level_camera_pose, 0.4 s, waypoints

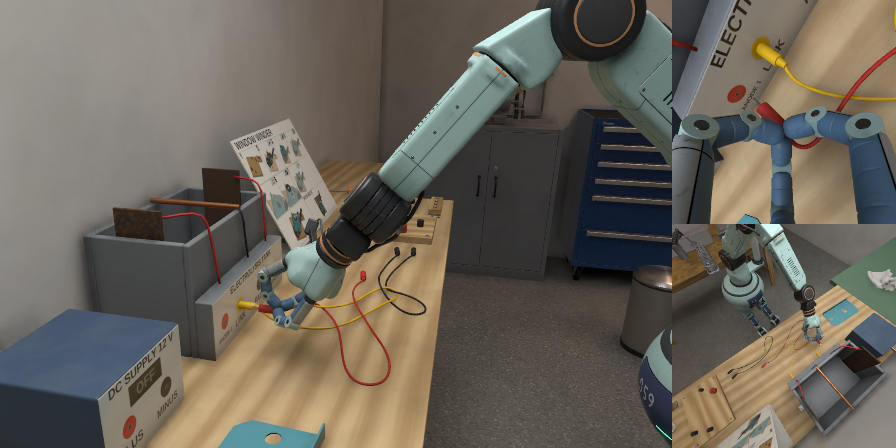R -90 401 770, -58 77 27, 77 63 -14, 3, tips 0 -9 129, 10 3 133, -9 2 133. Camera 470, 0 31 95, 100 -1 0
R477600442442577527577563486003t500500500i500500500m500500500

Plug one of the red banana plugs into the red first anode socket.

R470605439439576524577564492000t500500501i493499495m508498495
